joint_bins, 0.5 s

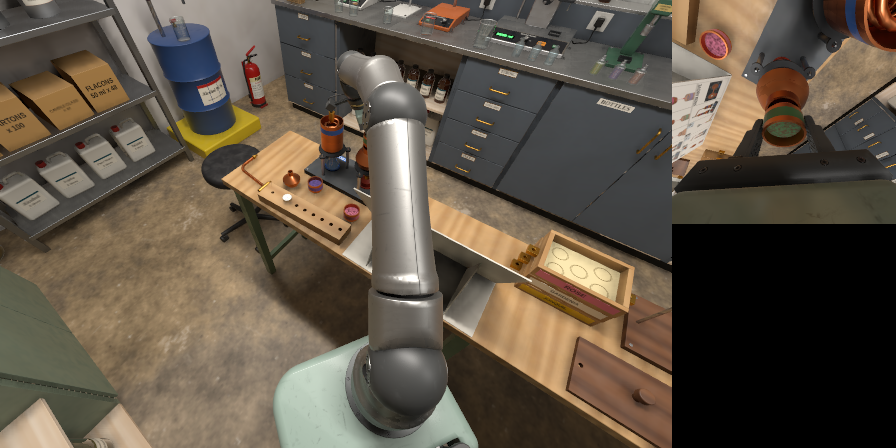R joints 21 53 11 57 -29 75 -78, 665 -258 223, -11 -31 -94, 95 -31 -1, 55. Torso joints 541. Base. Head -21 53. Camera 2 123 765, 56 -22 -80, -36 -93 0

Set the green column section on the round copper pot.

128 128 128 130 128 127 129 105 128 128 128 128 128 128
